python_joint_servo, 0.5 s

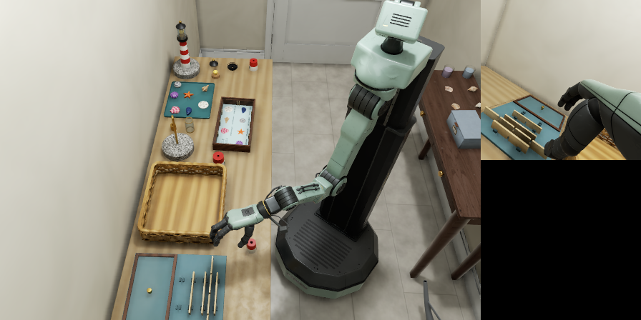R joints 7 8 119 -24 -66 34, 672 -134 195, 50 -13 -86, 65 -60 47, 82, tips 20 5 149, 30 104 150, 8 107 150, -13 49 80. Torso joints 633. Base. Camera 1151 342 1522, -47 -41 -79, -65 76 0
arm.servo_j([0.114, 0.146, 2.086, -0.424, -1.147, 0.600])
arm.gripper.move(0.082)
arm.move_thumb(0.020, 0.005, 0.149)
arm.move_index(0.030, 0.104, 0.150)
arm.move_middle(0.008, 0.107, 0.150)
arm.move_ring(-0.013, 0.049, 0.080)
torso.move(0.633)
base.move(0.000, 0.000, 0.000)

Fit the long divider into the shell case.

arm.servo_j([0.124, 0.403, 1.724, -0.459, -1.415, 0.643])
arm.gripper.move(0.043)
arm.move_thumb(0.020, 0.024, 0.149)
arm.move_index(0.030, 0.082, 0.150)
arm.move_middle(0.008, 0.086, 0.150)
arm.move_ring(-0.013, 0.049, 0.081)
